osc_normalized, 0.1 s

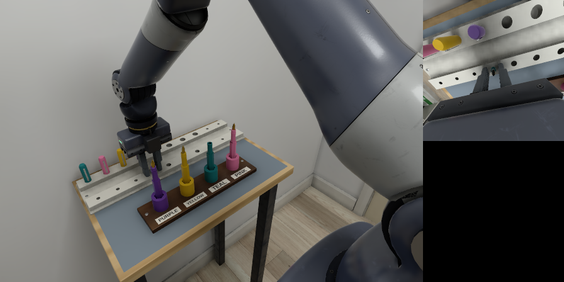R 570 82 13, 0 0 -100, 0 -100 0, 23. Base. Camera 81 258 434, 66 -49 -57, -61 -79 -3

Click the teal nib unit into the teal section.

[0.000, 0.000, 0.000, 0.000, 0.000, 0.000, 0.99, 0.000, 0.000, 0.000]
